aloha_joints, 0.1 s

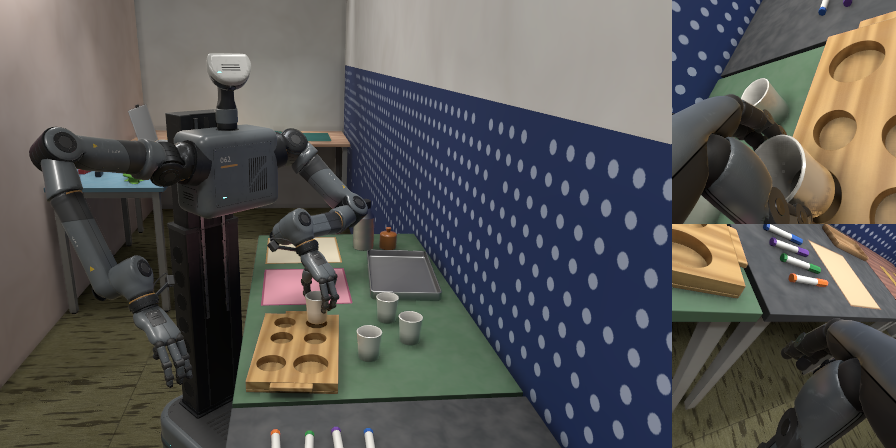R joints -34 110 -20 112 -22 -8 124, 417 -440 57, 0 0 -100, 100 0 0, 96, tips 17 -13 122, 29 106 123, 6 107 125, -18 107 121. L joints 39 30 -70 116 10 -91 82, 476 -31 91, -1 0 -100, -100 2 1, 52, tips 16 -12 123, 27 -81 125, 6 -80 124, -14 -43 57. Torso joints 666. Base. Camera 1403 -943 736, -65 69 -31, 72 69 2
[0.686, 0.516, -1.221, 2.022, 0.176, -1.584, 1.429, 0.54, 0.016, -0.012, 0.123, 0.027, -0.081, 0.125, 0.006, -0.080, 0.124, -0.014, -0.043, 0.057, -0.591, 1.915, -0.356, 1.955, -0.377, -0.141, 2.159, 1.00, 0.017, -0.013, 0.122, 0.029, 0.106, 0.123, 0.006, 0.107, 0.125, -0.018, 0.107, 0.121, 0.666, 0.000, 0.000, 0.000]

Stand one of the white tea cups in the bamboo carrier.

[0.683, 0.517, -1.224, 2.019, 0.172, -1.578, 1.429, 0.39, 0.018, -0.031, 0.121, 0.026, -0.071, 0.124, 0.006, -0.069, 0.122, -0.013, -0.043, 0.056, -0.591, 1.916, -0.355, 1.955, -0.378, -0.141, 2.160, 1.00, 0.017, -0.013, 0.122, 0.029, 0.106, 0.124, 0.006, 0.107, 0.125, -0.018, 0.107, 0.121, 0.666, 0.000, 0.000, 0.000]
